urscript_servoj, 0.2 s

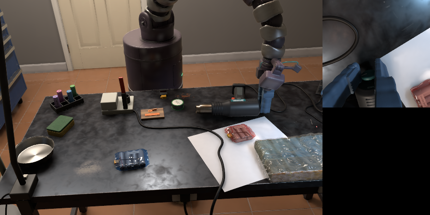R joints 30 18 -8 18 5 17 140, 591 -244 34, 2 -11 -99, 36 -93 11, 29. Torso joints 114. Camera 659 -1314 737, -36 75 -56, 91 40 -5
servoj([0.5193, 0.3146, -0.1463, 0.3102, 0.0932, 0.2954, 2.4378])
rq_move(192)
set_torso([0.114])

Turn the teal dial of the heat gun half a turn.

servoj([0.5179, 0.2964, -0.2031, 0.3389, 0.0835, 0.2539, 2.5385])
rq_move(198)
